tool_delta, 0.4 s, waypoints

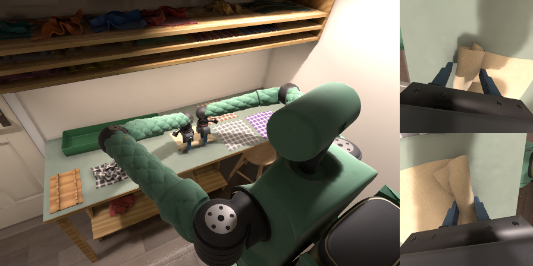R 70 1019 1033, 9 98 -18, 44 -20 -88, 34. L -42 1010 981, 2 100 -5, -44 6 90, 63. Base. Camera 1045, 3 68 74, 100 -4 0

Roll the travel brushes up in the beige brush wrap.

R499502497469500500498 L499501500469500500499 B500500500
